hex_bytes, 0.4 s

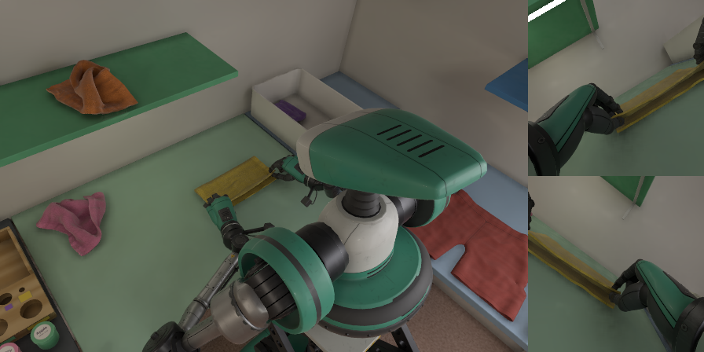R 120 988 957, -57 71 41, -57 -70 43, 0, tips 15 40 124, 16 56 125, 6 45 64, -10 42 58, -22 41 52. L -50 988 800, -22 71 67, 37 70 -61, 2, tips 16 -37 125, 21 -55 126, 4 -54 125, -13 -53 122, -28 -54 109. Base. Camera 1015, 6 72 69, 100 -9 0

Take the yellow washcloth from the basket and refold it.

8018117E0800800800EEB7FF7A080C7FA85C8178017FB8478027E783980A7E88428067ED7E0800800800E1980285780A8027AA7FC8047B38027FF7BA8038177AF806800800800
